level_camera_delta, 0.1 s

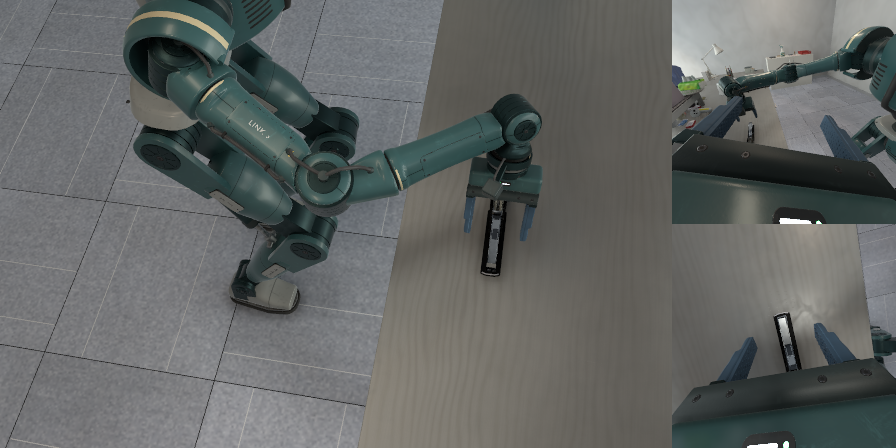R 144 1176 683, -12 93 -36, -98 -4 21, 81. L 98 937 1097, -41 7 -91, -86 31 41, 110. Camera 1270, -9 85 51, 99 10 0

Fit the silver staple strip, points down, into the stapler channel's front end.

R504465520496501498510 L500500500
